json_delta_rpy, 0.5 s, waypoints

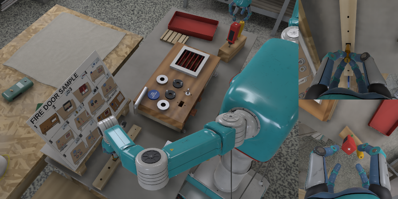R 349 -406 283, -1 1 -100, -5 -100 -1, 61, tips 0 -37 123, 38 0 123, 0 38 123, -37 0 123. L 417 493 94, 3 -2 -100, -60 -80 0, 9, tips 0 11 123, 15 0 123, 0 -11 122, -9 0 122. Base. Camera -56 842 1229, 37 -47 -80, -79 -62 -1

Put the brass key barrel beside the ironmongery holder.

{"right": {"position": {"x": 0.1, "y": -0.2, "z": -0.1}, "thumb": {"thumb_x": 0.0, "thumb_y": -0.2, "thumb_z": 0.0}, "index": {"index_x": 0.3, "index_y": 0.0, "index_z": 0.0}, "middle": {"middle_x": 0.0, "middle_y": 0.3, "middle_z": 0.1}, "ring": {"ring_x": -0.8, "ring_y": 0.0, "ring_z": -0.4}}, "left": {"position": {"x": -0.3, "y": -0.1, "z": -12.7}, "grip": 0.00, "thumb": {"thumb_x": 0.0, "thumb_y": -14.8, "thumb_z": -9.0}, "index": {"index_x": -27.9, "index_y": 1.0, "index_z": -19.0}, "middle": {"middle_x": -1.0, "middle_y": 24.0, "middle_z": -16.0}, "ring": {"ring_x": 18.0, "ring_y": 2.0, "ring_z": -11.0}}}
